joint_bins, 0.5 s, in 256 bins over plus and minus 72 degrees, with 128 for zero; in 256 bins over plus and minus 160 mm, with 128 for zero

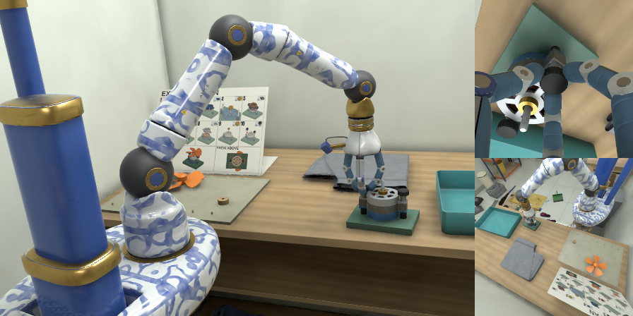R joints 27 37 -17 87 11 57 -58, 459 -330 94, -1 -2 -100, 98 19 -1, 21, tips 0 -19 146, 17 9 146, -16 8 146. Torso joints 484. Base. Camera -686 -712 595, 80 52 -32, 51 -85 -10

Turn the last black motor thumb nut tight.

125 129 124 127 131 129 147 44 128 125 129 132 130 129 124 130 129 128 128 128 128
